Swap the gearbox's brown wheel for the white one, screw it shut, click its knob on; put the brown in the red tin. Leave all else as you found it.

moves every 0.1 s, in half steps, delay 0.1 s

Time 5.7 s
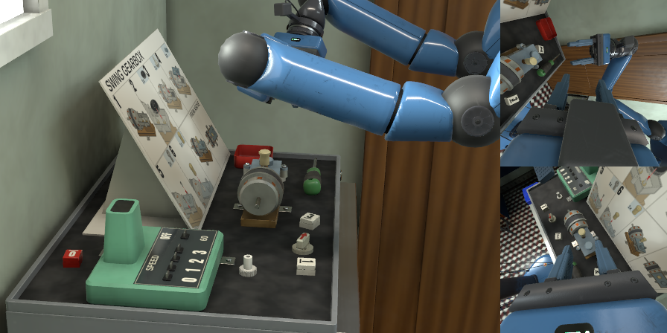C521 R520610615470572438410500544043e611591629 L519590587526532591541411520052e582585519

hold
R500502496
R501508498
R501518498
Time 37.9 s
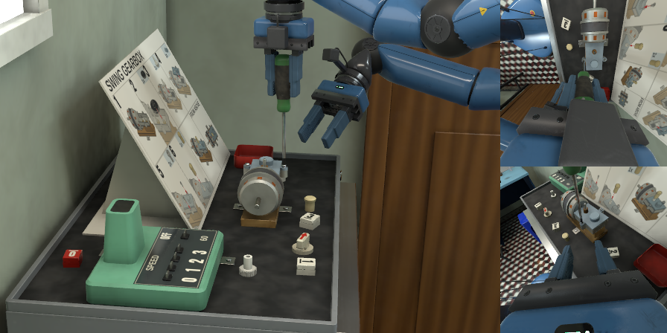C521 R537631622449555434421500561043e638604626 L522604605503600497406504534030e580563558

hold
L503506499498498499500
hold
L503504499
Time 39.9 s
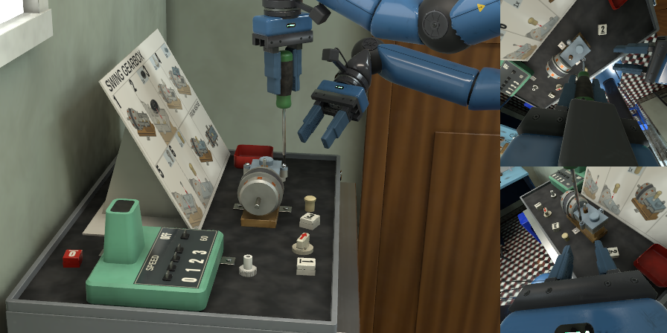C521 R536631622449555434421500561043e638604626 L521602605505600497590497544030e580561558

L500500500504614497500
L502500501505614498500
L502498501505616496500
L501498498505616496500
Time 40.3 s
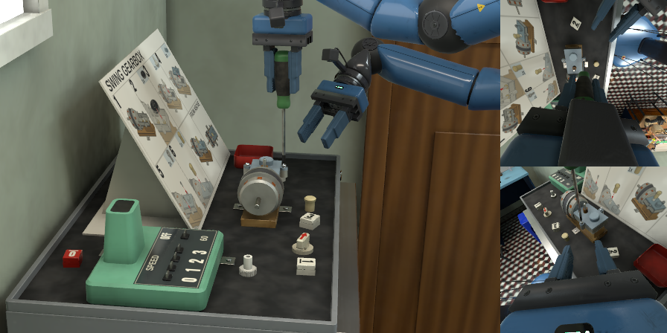C521 R536631622449555434421500561043e638604626 L521602605504600497590495458030e580561558

L501498498505614496500
L501500498505614496500
L500498500506616496500
L500498500506614496500
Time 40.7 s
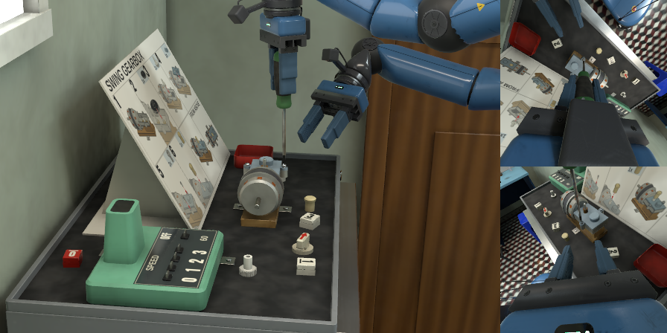C521 R536631622449555434421500561043e638604626 L521602605504600496524495403030e580561558

L502500501504600497500
L502502501504582497500
L503508499503548499500
L502512496500512500500
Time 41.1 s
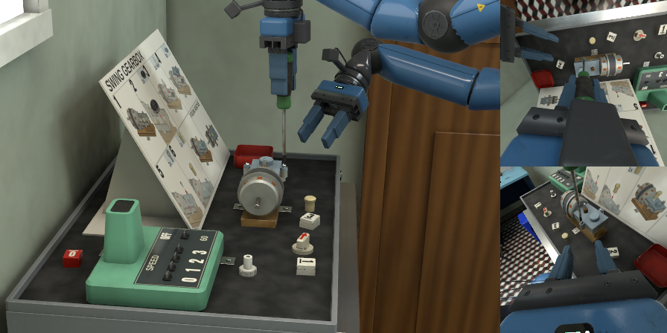C521 R536631622449555434421500561043e638604626 L521602605504600497460499409030e580561558

L502510496500480500500
L504510497497456501500
L504512497496428503500
L504510497495404502500
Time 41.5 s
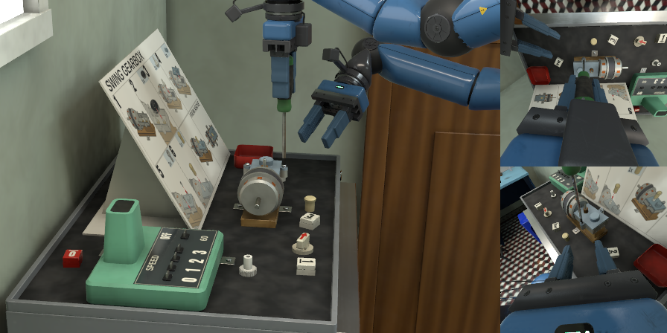C521 R537631622449555434421500561043e638604626 L522604605503600497476498403030e580562558

L501510498495390502500
L501510498495384502500
L501510498495384502500
L502510496495382502500
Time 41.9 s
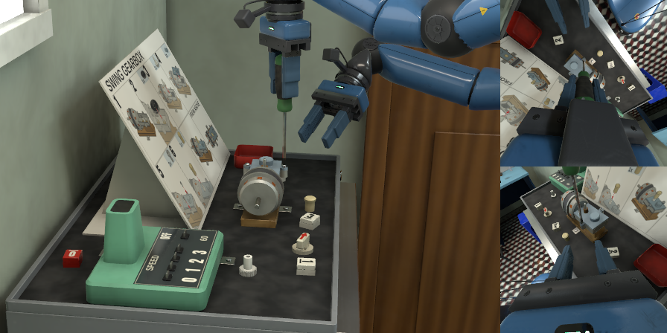C521 R537631622449555434421500561043e638604626 L522604605503600497556496417030e580563558

L502510496495382502500
L502510496495384502500
L502510496495384502500
L502510496495382502500
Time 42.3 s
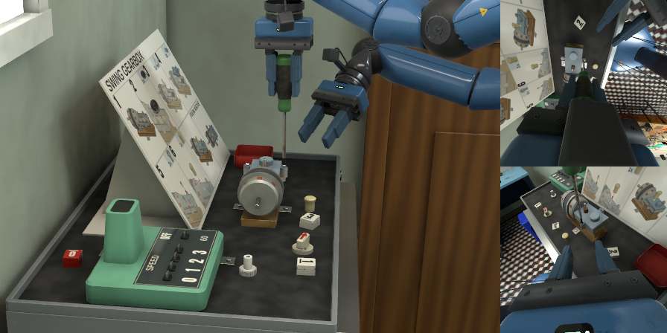C521 R537631622449555434421500561043e638604626 L522604605503600498600497491030e580563558

L501510498493382501500
L501510498493384501500
L502510496495384502500
L502510496495382502500
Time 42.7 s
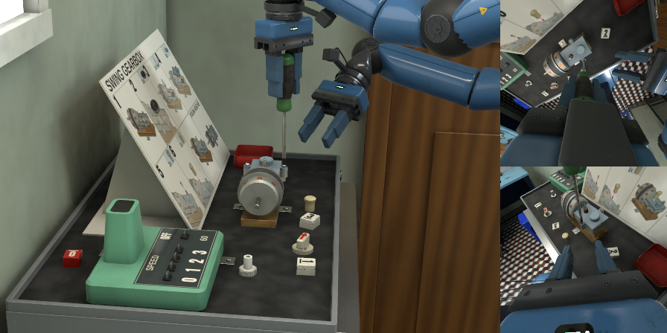C521 R537631622449555434421500561043e638604626 L522604605503600497569500572030e580563558

L502510496495382502500
L504510497495382502500
L504510497495382502500
L502510496495384502500
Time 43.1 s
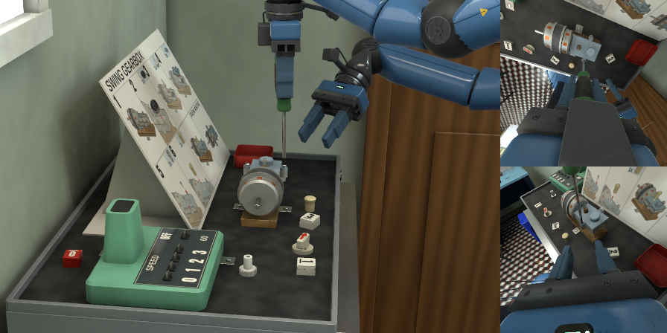C521 R537631622449555434421500561043e638604626 L522604605503600498487503599030e581563558

L502510496496384500500
L502510496496386500500
L503508499496398500500
L502506501496416500500
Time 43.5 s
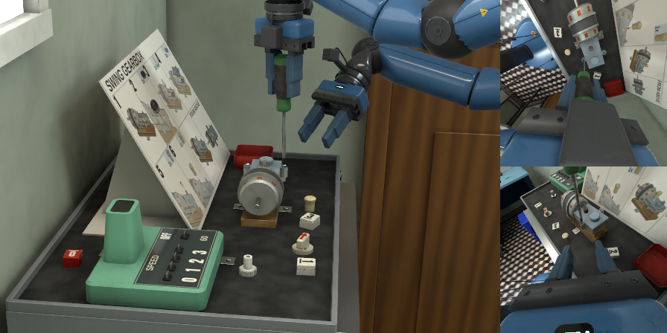C521 R537631622449555434421500561043e638604626 L522604605503600498416504554030e581563557

L500506500496452498500
L501506498498482499500
hold
hold
